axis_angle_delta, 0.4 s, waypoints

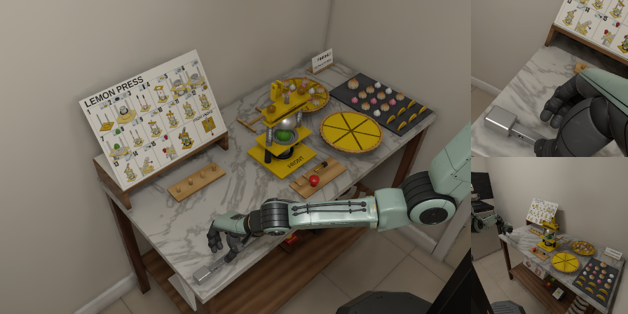R 664 -55 59, 17 16 -97, 66 -75 0, 27, tips 20 33 149, 30 79 150, 8 80 150, -13 48 80. Base. Camera 604 616 1116, 2 -70 -71, -100 -2 -1

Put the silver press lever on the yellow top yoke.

position: 0.0 -0.1 -3.6; rotation: 0.08 -0.73 0.67 0.7; gripper: 2.7; thumb: 0.0 0.0 0.0; index: 0.0 0.0 0.0; middle: 0.0 0.0 0.0; ring: 0.0 0.1 0.0
base: 0.0 0.0 0.0
